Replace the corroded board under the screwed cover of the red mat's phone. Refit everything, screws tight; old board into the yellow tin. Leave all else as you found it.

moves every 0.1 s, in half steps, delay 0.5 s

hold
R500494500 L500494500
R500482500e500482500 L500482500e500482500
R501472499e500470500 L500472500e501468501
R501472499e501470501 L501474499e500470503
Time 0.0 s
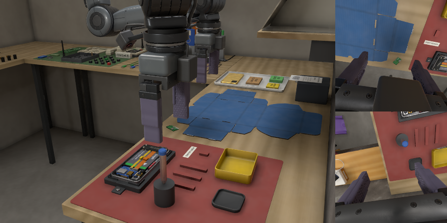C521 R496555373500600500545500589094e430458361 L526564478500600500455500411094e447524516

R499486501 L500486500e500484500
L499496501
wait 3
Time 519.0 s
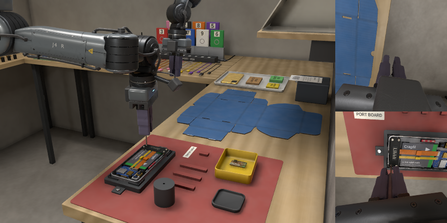C521 R481589441500600500477500403012e403522436 L503576529492599485410500544010e512470605

R503500500
hold
R501498501
R500498500
hold
R500500497
R501502499
hold
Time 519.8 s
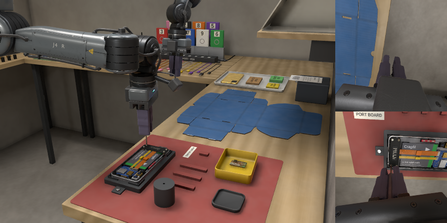C521 R481589441499600500477500403012e403522437 L503576529492599485410500544010e512470605

R501502501
hold
hold
R500500500
R501498499499502499500
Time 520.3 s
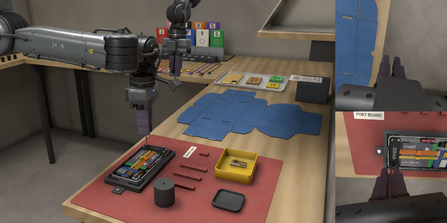C521 R481589441500600500477500403012e403522436 L503576529492599485410500544010e512470605

R503498500500514500500
R503498500500526500500
R503498500499530499500
R500500500500532497500
R500500500501532499500
R500500500500530500500
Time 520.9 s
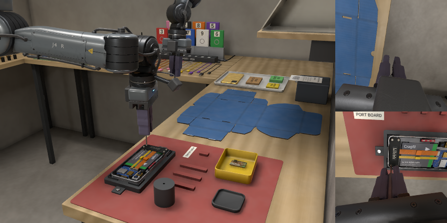C521 R481589441500600500476500403012e402522436 L503576529492599485410500544010e512470605

R501500499500532500500
R501500499500530500500
R501500499499518499500
R501502499
hold
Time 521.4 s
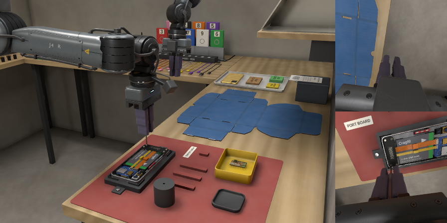C521 R481589441500600500450500413012e400522438 L503576529492598485410500544010e512470605

hold
R501500499
R501498499500502500500
R501498499500512500500
R501500499499524499500
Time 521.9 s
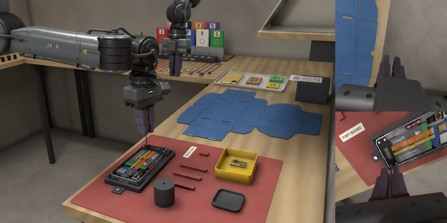C521 R481589441500600500434500425012e399522439 L503576529492599485410500544010e512470605

R501500499499530499500
R503500500500532500500
R501498501500532500500
R501498501500532497500
R500500500500530497500
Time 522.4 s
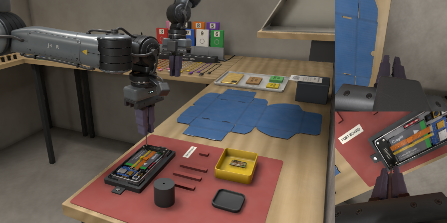C521 R481589441500600500429500430012e399523440 L503576529492599485410500544010e512470605

R500500497500528500500
R501502499500518500500
hold
hold
R503502500500500500500
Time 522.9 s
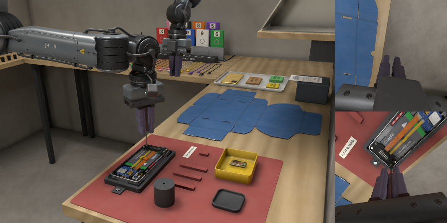C521 R481589441500600500411500455012e397523441 L503576529492599485410500544010e512470605

hold
hold
R500502500499524499500
R501502501499554499500
R501502501501578499500
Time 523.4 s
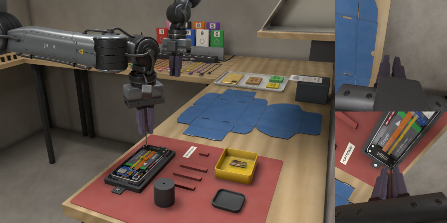C521 R481589441500600500406500465012e396523442 L503576529492599485410500544010e512470605

R500502500501598499500
R501502501499606499500
R501502501500608500500
R501502501501608499500
R501502501501608499500
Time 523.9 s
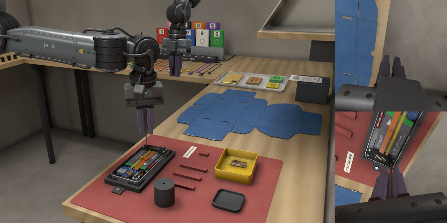C521 R481589441500600499401500484012e395523442 L503576529492598485410500544010e512470605

R501502501500608497500
R501502501499606499500
R501502501501608499500
R501502499501608499500
R501502501501608499500
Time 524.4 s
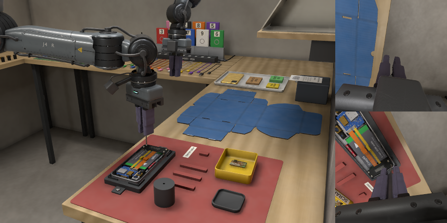C521 R481589441500600500440500580012e392523444 L503576529492599485410500544010e512470605

R501502501500608500500
R501502501499606499500
R500502500500606497500
R501502499501608499500e527500521
R503502500501610499500
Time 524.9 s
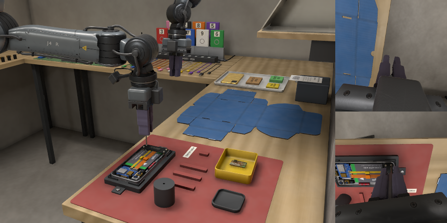C521 R481589441500600500529500596012e392523446 L503576529492599485410500544010e512470605

R501502501499608499500
R501502501499606499500
R500502500500606500500e527496527
R500502500500608500500e514496520
R500502500500608497500e503498511
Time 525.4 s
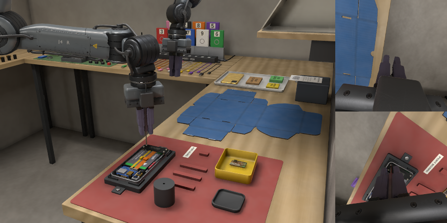C521 R481589441500600500599500514012e397523449 L503576529492599485410500544010e512470605

R500502500499608499500e499500507
R501502499500610500500e500500503
R500502500500606500500e500500503
R500502500499588499500e500500503
R500502500499566499500e500500506
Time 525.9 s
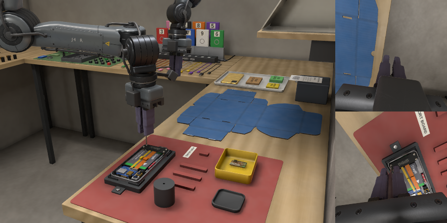C521 R481589441500600500571500430012e403522453 L503576529492599485410500544010e512470605

R499502499500536500500
hold
hold
R500502500500502500500
hold
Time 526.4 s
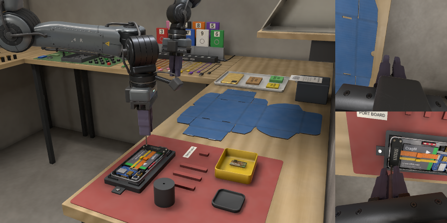C521 R482589441500600499477499403012e403522454 L503576529492599485410500544010e512470605

hold
R500496500500494500500
R500492500500484500500
R500494500500468500500
R500496500500448500500
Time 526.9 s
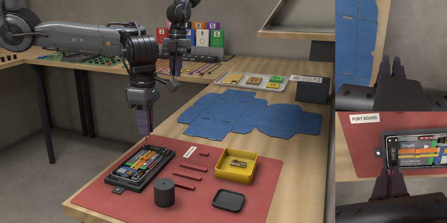C521 R482589441500600500467500406012e404522454 L503576529492599485410500544010e512470605

R500498500500426500500
R501500499500410500500
R500500500500404500500
R499500501501402501500
R500500500501402501500
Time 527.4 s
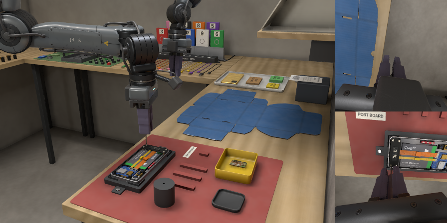C521 R482588441500600500485500401012e403522452 L503576529492599485410500544010e512470605

R501500499501406499500
R500500500501422499500
R499500501500442500500
R501500499500468500500
hold
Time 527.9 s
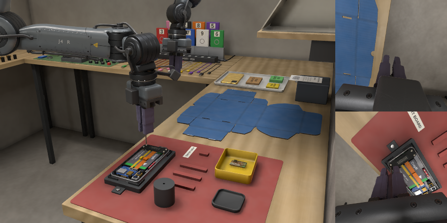C521 R481588441500600500567500426012e397523447 L503576529492598485410500544010e512470605

R500500500
hold
hold
hold
hold
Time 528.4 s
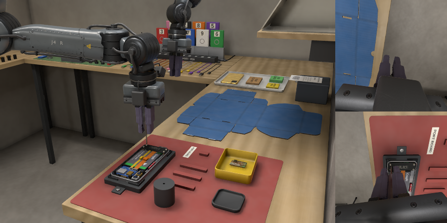C521 R482588440500600500596500473012e394523446 L503576529492599485410500544010e512470605

R499500501
R499502504
R500506503
R500506500
R500504500
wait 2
R497502500
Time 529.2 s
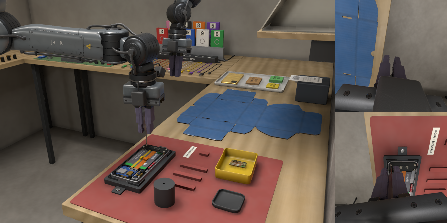C521 R481589441500600500596500472012e393523447 L503576529492599485410500544010e512470605

R497500500
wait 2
R500502500
hold
R500504500
hold
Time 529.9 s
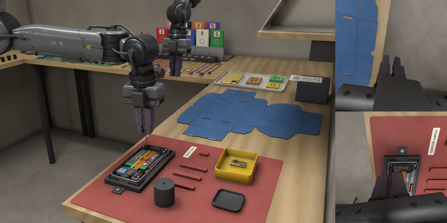C521 R481589441500600500596500472012e393523447 L503576529492599485410500544010e512470605

hold
R500502500
R500500500
R501500501
hold
hold
R499500501
R499500499
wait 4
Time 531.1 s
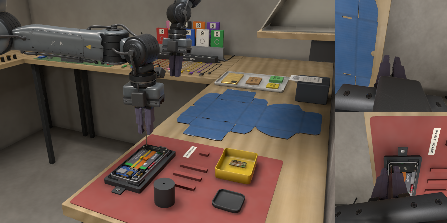C521 R481589441500600500596500472012e394523447 L503576529492599485410500544010e512470605

R500502500
hold
R500502500
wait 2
R500502500500514500500
R501502499500526500500
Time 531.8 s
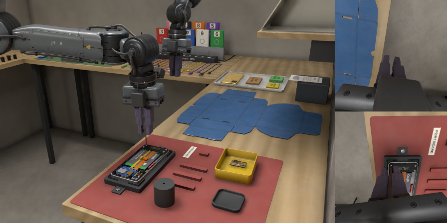C521 R481589441500600500596500472012e393523447 L503576529492599485410500544010e512470605

R501502499500530500500
R500502500500530500500
R501502501500514500500
R501500501500496500500
hold
hold
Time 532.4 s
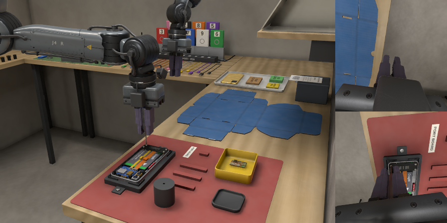C521 R481589441500600500593500463012e394523447 L503576529492599485410500544010e512470605

R500502500500520500500
R500502500500546500500
R500502500500570500500
R500502500499586499500
R500502500499578499500e511498508
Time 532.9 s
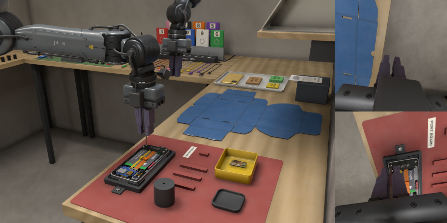C521 R481589441500600500589500455012e395523447 L503576529492599485410500544010e512470605

R500502500500558500500
R500502500500524500500
R500500500500498500500
hold
hold
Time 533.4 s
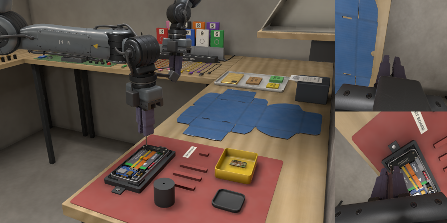C521 R481589441500600500558500418013e397523449 L503576529492599485410500544010e512470605

R500496500
R500490500500494500500
R500490497500474500500
R500494494500448500500
R496498493500422500500
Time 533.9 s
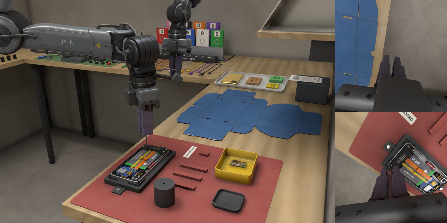C521 R481589441500600500538500408012e398523450 L503576529492599485410500544010e512470605

R494500492500404500500
R494500492500396500500
R496500490500398500500
R496500490500414500500
R496500493500438500500
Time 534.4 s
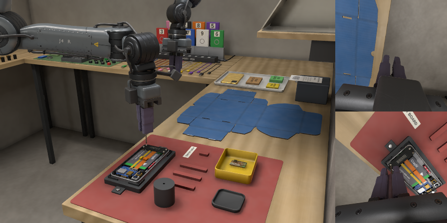C521 R481588440500600500557500418012e397523447 L503576529492599485410500544010e512470605

R499500499500466500500
hold
hold
hold
hold
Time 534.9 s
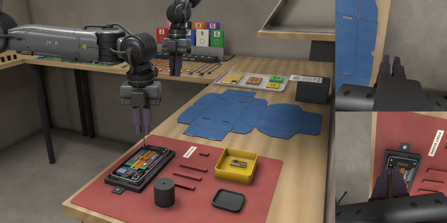C521 R480588438500600500599500488012e391523446 L503576529492598485410500544010e512470605

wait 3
R500504503
R500506503
R499506501
R500504500
hold
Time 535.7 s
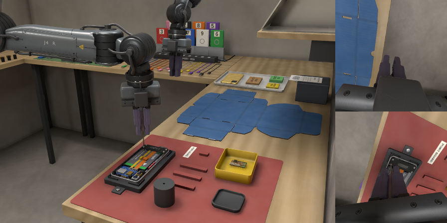C521 R480588437500600499599500510012e391523446 L503576529492599485410500544010e512470605

hold
R499502501
R497500500
hold
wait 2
R500502500
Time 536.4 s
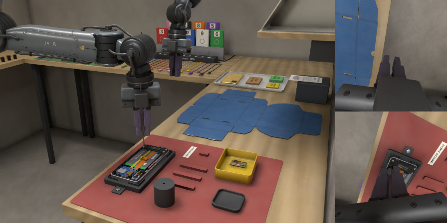C521 R480589438500600500599500510012e391523446 L503576529492599485410500544010e512470605

hold
R500502500
hold
hold
R500502500500522500500
R501502499500550500500
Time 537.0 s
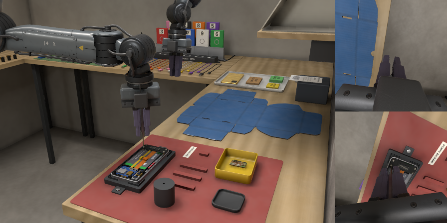C521 R480589438500600499599500510012e391523446 L503576529492599485410500544010e512470605

R501502499500574500500
R501502499500592500500
R500502500500598500500
R500502500500600500500
R500502500499602499500
